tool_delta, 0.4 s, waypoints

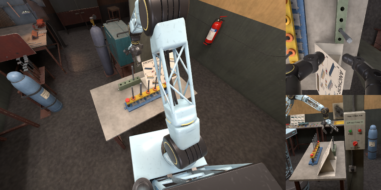R -61 601 782, -2 100 4, -48 -5 88, 37, tips 0 -31 176, 30 124 157, 0 29 178, -30 123 159. Camera 929, 0 82 58, 100 0 0

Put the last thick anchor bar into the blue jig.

R520544537499500500501t500499500i500500501m500500500r500503497
